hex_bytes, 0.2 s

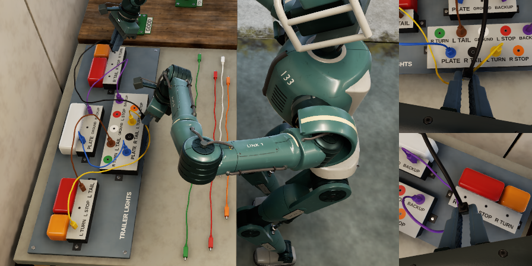R -286 1033 1068, -44 88 -19, -54 -9 84, 12. L -154 1035 762, -48 88 1, 27 14 95, 12. Base. Camera 1214, 0 83 57, 100 0 0

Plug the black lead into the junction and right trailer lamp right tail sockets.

8277EF94D8128D68A8FFF8E88469867D88FA6D1FFF800800800
